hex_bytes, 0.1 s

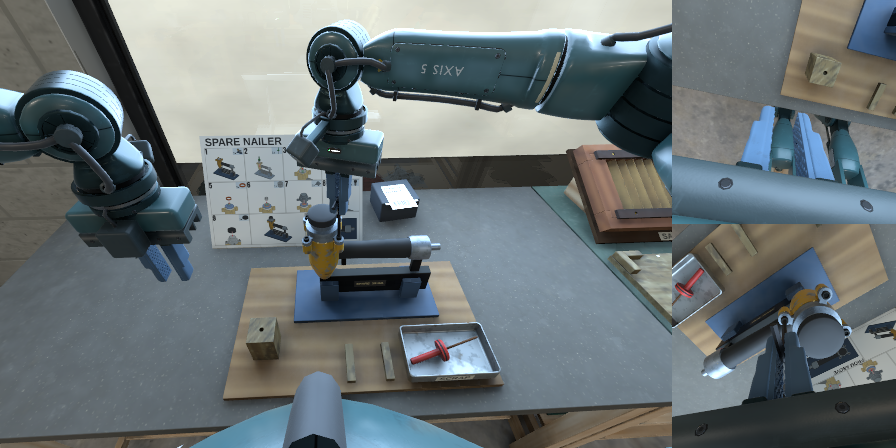R 5 284 357, 0 100 -1, -96 0 29, 4. L -218 304 242, 1 100 1, 100 -1 4, 19. Base. Head -3 42. Camera 592, 0 67 74, 100 0 0

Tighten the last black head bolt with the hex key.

7FB7F98017F1802A97FF2800800800800800800D2C800800800800800
